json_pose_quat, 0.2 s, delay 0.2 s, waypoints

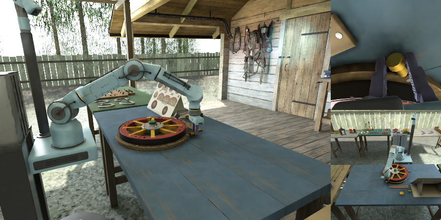R 671 -243 31, 0 0 -100, -20 -98 0, 26. Base. Camera 99 -1087 413, 42 87 -25, 90 -44 -3
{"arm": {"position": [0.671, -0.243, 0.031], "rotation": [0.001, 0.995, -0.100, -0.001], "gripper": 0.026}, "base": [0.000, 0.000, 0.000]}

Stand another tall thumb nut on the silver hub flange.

{"arm": {"position": [0.649, -0.265, 0.081], "rotation": [0.001, 0.999, -0.039, 0.000], "gripper": 0.000}, "base": [0.000, 0.001, 0.000]}
